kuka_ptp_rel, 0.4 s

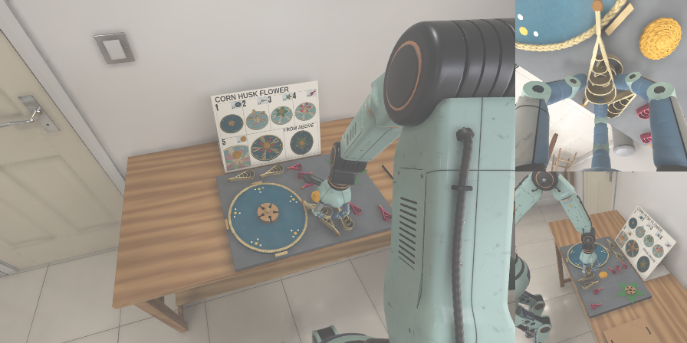R joints 19 30 119 5 24 53, 378 -145 75, -1 -1 -100, 23 -97 0, 32, tips 0 -26 146, 21 12 146, -20 11 146. Torso joints 269. Base. Camera 47 188 755, 62 -19 -76, -29 -96 0

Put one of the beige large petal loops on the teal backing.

PTP_REL {A1 -9.73, A2 1.44, A3 -2.57, A4 -3.31, A5 0.55, A6 -11.24}
GRIP(17.0)
SET_thumb({thumb_x 0.0, thumb_y 1.0, thumb_z 0.0})
